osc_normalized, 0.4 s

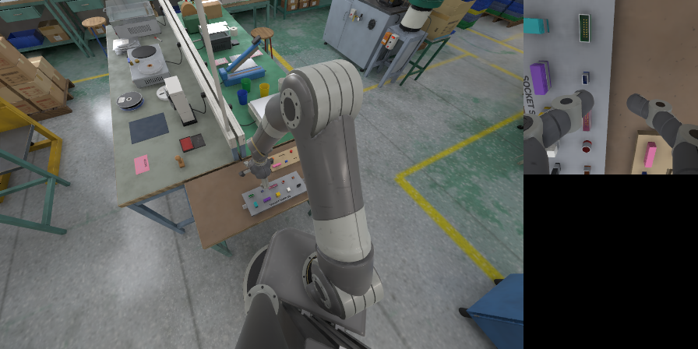R 399 332 89, 0 0 -100, 70 72 0, 35, tips 0 -30 176, 30 124 157, 0 28 178, -30 122 160. Base. Head 20 60. Camera 2 179 884, 47 17 -87, 34 -94 0

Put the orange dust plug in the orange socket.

[0.610, -0.023, -0.005, 0.000, 0.000, 0.000, 0.54, 0.000, 0.000, 0.000, 0.000, 0.000, 0.000, 0.000, 0.000, 0.000, 0.000, 0.000, 0.000, 0.000, 0.000, 0.000, 0.000, 0.000]
